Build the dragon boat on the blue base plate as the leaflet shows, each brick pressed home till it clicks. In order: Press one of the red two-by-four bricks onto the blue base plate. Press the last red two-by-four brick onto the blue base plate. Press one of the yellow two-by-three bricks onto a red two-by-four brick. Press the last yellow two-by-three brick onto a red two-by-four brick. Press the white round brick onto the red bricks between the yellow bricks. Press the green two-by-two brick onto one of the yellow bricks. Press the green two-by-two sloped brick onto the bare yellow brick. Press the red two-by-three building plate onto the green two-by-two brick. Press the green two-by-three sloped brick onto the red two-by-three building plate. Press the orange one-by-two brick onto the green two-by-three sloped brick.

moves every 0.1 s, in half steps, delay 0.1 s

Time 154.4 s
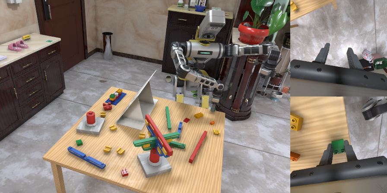C531 R649744620500600500532500595031e580670624 L709672590500600500579500562048e737629656

R500452500
R500470500
hold
hold
hold
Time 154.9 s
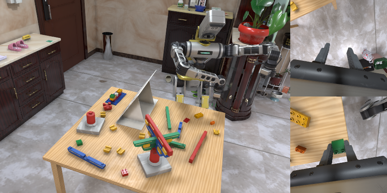C531 R649735620500600500532500595031e578664623 L709672590500600500579500562048e737629656

R480490494500508500500 L486512493
R457480488500518500500 L468526486
R430466482500530500500 L447542475500502500500
R413458478500538500500 L432554469500504500500
R405452477500542500500 L426562467e456516454
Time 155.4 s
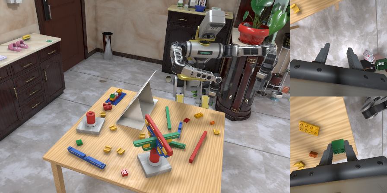C531 R638730617500600500547500588031e570661623 L701679586500600500579500561048e734630652

R402452478502542501500 L424564466500502500500e451516455
R403450476502544501500 L426566467500504500500e448520456
R401452475500544500500 L425568469
R403450476500544500500 L426568475499504502500
R403448476500546500500 L426570477
